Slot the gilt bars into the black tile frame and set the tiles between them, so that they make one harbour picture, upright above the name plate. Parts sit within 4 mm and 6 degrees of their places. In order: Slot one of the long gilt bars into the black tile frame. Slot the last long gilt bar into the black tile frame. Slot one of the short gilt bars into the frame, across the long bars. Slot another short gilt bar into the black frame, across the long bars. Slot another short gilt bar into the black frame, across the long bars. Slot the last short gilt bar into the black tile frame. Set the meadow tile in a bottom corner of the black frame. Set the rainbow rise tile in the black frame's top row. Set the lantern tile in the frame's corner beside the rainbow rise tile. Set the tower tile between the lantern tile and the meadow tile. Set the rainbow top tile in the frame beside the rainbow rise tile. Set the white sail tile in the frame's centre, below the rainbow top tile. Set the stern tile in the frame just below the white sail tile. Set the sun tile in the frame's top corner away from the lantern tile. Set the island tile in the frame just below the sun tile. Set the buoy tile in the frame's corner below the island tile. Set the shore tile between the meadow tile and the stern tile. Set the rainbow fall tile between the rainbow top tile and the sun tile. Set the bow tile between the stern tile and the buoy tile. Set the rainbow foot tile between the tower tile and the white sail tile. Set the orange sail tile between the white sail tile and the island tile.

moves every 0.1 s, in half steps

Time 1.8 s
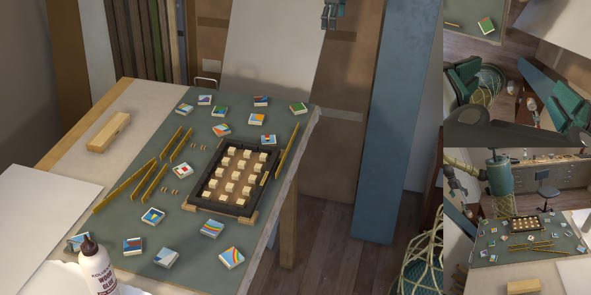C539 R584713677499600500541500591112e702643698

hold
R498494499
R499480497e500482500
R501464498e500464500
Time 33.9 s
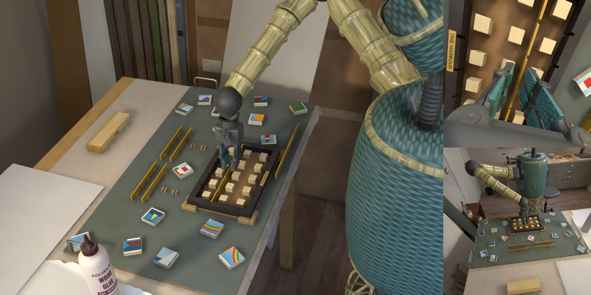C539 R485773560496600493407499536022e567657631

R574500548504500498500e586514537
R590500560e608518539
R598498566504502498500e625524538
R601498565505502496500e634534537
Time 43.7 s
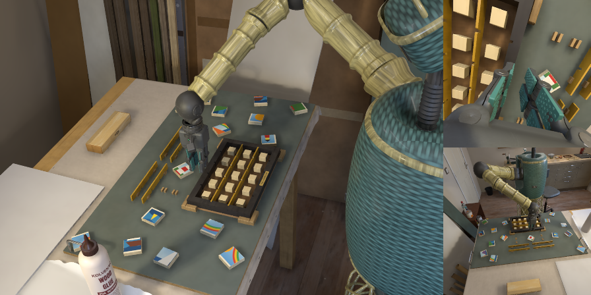C539 R454771557500600500407501536022e544657619

R369500496e417528451
R373502497e423530450
R388502496e432530454
R408500495e445526460
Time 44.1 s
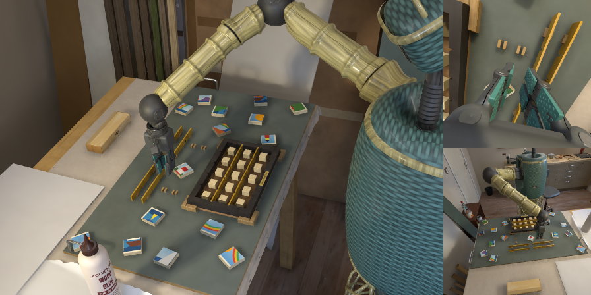C539 R428771556501600499407501536022e527664608

R437500497e462518471
R465500499e479512484
R483498501
hold
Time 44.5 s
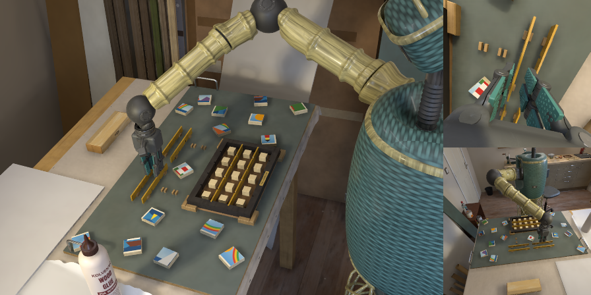C539 R421771556500600500407500537022e521667603

R500500500
hold
R501502498500500500490
R499514497
R499528494
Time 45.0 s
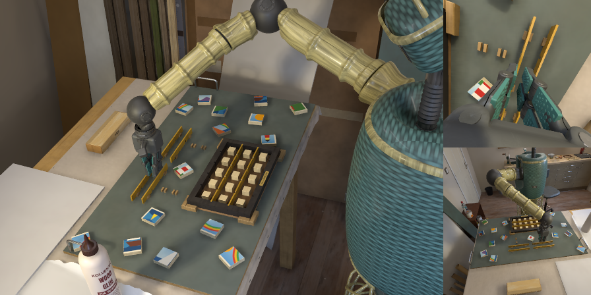C539 R421772556500600500407500536012e520667603

R497534491
R496532488
R498526489
R498520492
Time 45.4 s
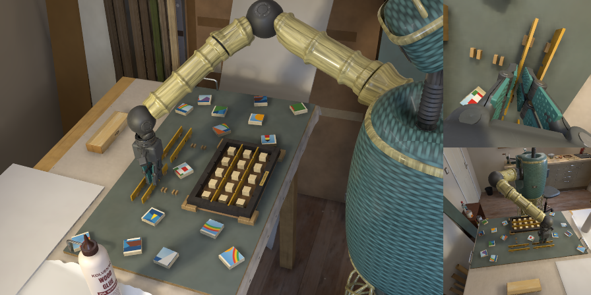C539 R420779553500600500407500536012e518670601

R499512497
R500506500
hold
R501500498500500500488
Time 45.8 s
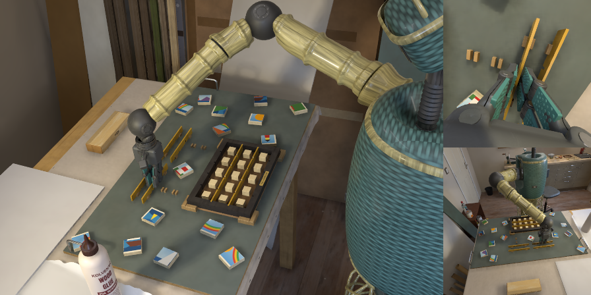C539 R420781553500600500407500537012e517671601

hold
hold
hold
hold
hold
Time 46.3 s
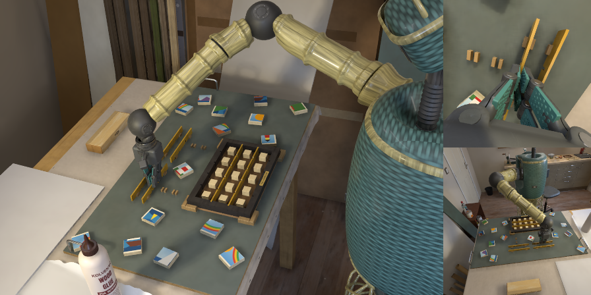C539 R420781553500600500407500537003e517671601

R500488500e504500505
R501476498
R509460497500506500500
R519450493500516500500
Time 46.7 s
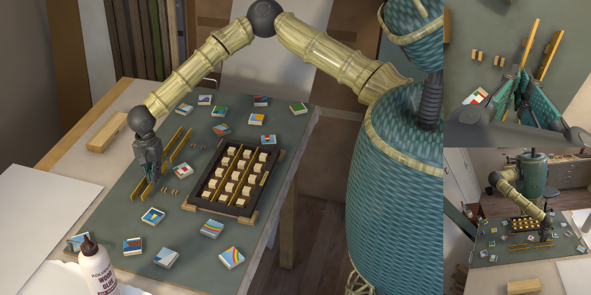C539 R421776553500600500408500538003e519668602

R540456486500530500500e528456509
R561470480500546500500e534452510
R584484473500564500500e538444508
R601494465501576498500e541434503
